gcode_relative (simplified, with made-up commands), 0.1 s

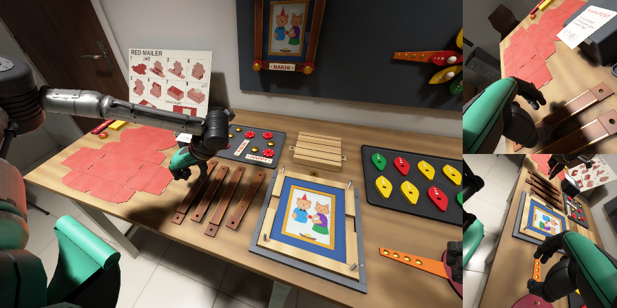R 386 -212 120, 0 0 -100, 17 99 0, 35, tips 15 22 124, 24 72 125, 7 72 125, -10 40 66, -21 39 60. L 402 353 56, -1 1 -100, 13 -99 -1, 34, tips 15 -22 124, 24 -71 125, 6 -71 125, -10 -40 66, -21 -39 59. Base. Head 30 35. Camera 141 44 481, 62 41 -67, 49 -87 -7

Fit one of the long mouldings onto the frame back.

T2 G91 G1 X-0.1 Y0.8 Z-9.3 A0.0 B0.0 C0.5 S34.2
